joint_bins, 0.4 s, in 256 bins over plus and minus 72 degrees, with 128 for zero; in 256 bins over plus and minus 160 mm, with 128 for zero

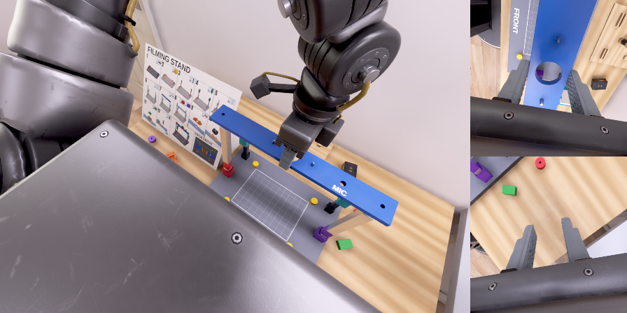R joints 107 81 -105 131 -61 9 -101, 400 -359 202, 22 43 -88, 89 -46 0, 34. L joints 129 10 -99 133 -61 26 125, 337 69 305, 0 0 -100, 100 -2 0, 49. Torso joints 713. Base. Camera 105 39 633, 41 30 -86, 59 -81 0

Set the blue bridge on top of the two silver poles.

128 128 128 128 128 128 128 79 127 127 127 128 128 127 128 92 128 128 128 128
